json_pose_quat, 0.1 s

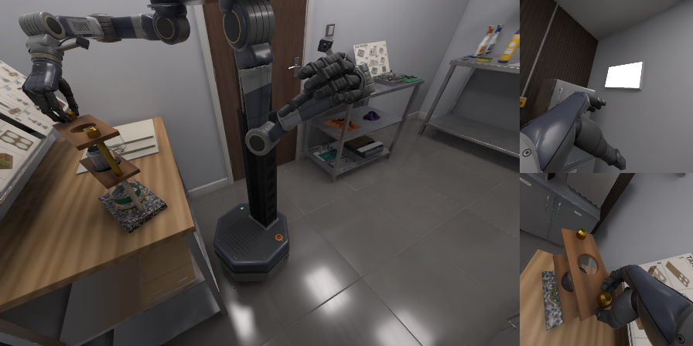R 502 -139 1181, 1 1 -100, 63 78 1, 32, tips 15 23 124, 24 70 125, 6 70 125, -10 40 65, -21 39 59. L 240 477 1281, 92 -28 -26, -38 -63 -67, 96, tips 15 12 123, 21 -106 124, 4 -106 125, -13 -107 122, -28 -104 102. Base. Camera 497 667 1385, -53 -58 -62, -71 70 -5
{"right": {"position": [0.502, -0.139, 1.181], "rotation": [0.005, 0.332, 0.943, 0.005], "gripper": 0.032, "thumb": [0.015, 0.023, 0.124], "index": [0.024, 0.070, 0.125], "middle": [0.006, 0.070, 0.125], "ring": [-0.010, 0.040, 0.065], "little": [-0.021, 0.039, 0.059]}, "left": {"position": [0.240, 0.477, 1.281], "rotation": [0.144, -0.682, 0.404, -0.592], "gripper": 0.096, "thumb": [0.015, 0.012, 0.123], "index": [0.021, -0.106, 0.124], "middle": [0.004, -0.106, 0.125], "ring": [-0.013, -0.107, 0.122], "little": [-0.028, -0.104, 0.102]}, "base": [0.000, 0.000, 0.000]}

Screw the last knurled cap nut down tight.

{"right": {"position": [0.503, -0.139, 1.181], "rotation": [0.004, 0.146, 0.989, 0.006], "little": [-0.021, 0.039, 0.060]}, "left": {"position": [0.239, 0.477, 1.281], "rotation": [0.144, -0.683, 0.404, -0.592]}}
